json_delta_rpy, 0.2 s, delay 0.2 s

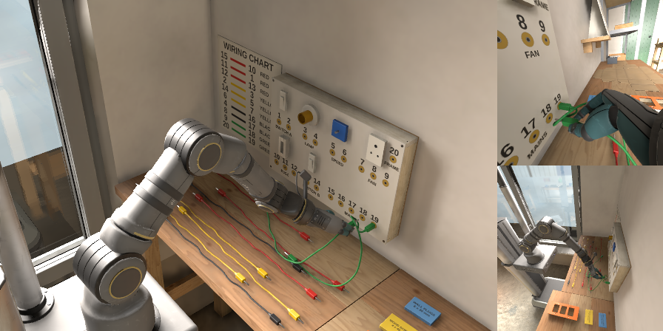R 629 -74 128, 79 0 -61, -1 -100 0, 0, tips 13 30 104, 14 49 106, 6 37 53. Base. Camera -183 -690 993, 52 64 -57, 77 -63 0

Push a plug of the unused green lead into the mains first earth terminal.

{}
